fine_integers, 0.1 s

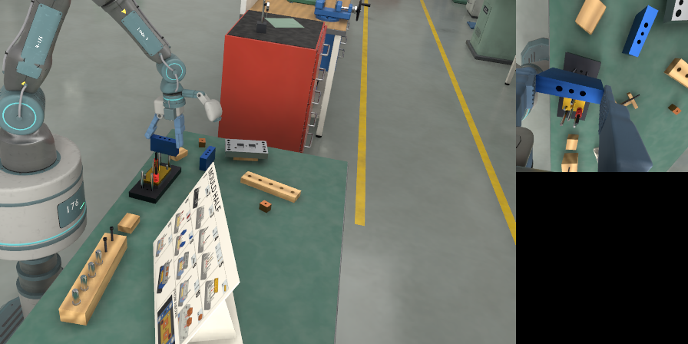R 417 215 133, 11 -1 -99, 99 -4 11, 89. Base. Camera 906 -1093 924, -14 83 -53, 97 23 11
41690,21502,13271,22051,21174,1130,8930,0,0,0

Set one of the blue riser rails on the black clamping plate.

41682,21513,12925,22070,21192,1093,8000,6,6,1
